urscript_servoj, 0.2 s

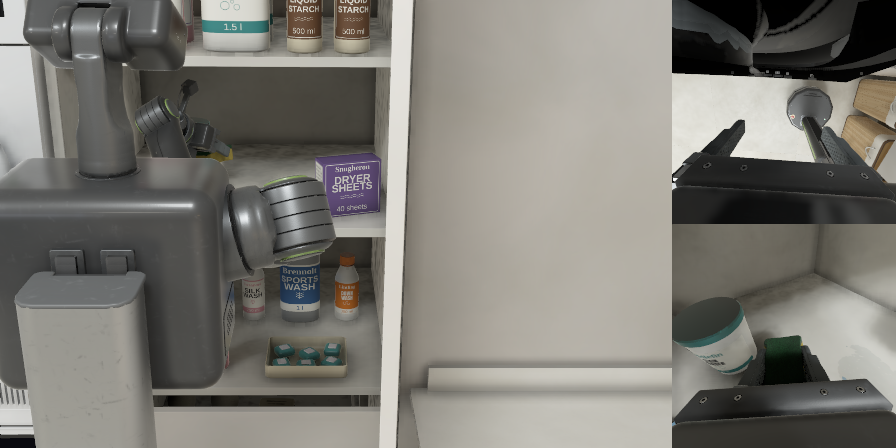R joints 65 -19 70 133 88 38, 737 -36 1329, 78 -38 -50, -44 -90 0, 47. L joints 1 144 139 -46 53 -147, 310 322 1309, 0 0 -100, 0 -100 0, 110. Torso joints 895. Camera -954 -269 1788, 94 -2 -35, -1 -100 1
servoj([1.1395, -0.3300, 1.2254, 2.3283, 1.5327, 0.6585]) # right
rq_move(145) # right
servoj([0.0218, 2.5218, 2.4177, -0.8101, 0.9313, -2.5625]) # left
rq_move(0) # left
set_torso([0.895])

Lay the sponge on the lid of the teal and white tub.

servoj([1.1350, -0.3300, 1.2295, 2.3284, 1.5281, 0.6558]) # right
rq_move(149) # right
servoj([0.0208, 2.5208, 2.4170, -0.8112, 0.9317, -2.5625]) # left
